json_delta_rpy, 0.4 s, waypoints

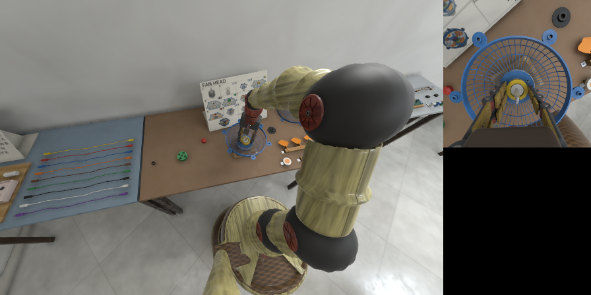R 483 -23 107, 0 0 -100, -44 -90 0, 50. Base. Camera 43 181 789, 51 -8 -86, -15 -99 0

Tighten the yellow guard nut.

{"arm": {"position": {"x": -0.1, "y": 0.0, "z": 0.5}, "rotation": {"roll": 0.4, "pitch": 0.3, "yaw": -48.8}, "grip": 0.31}}
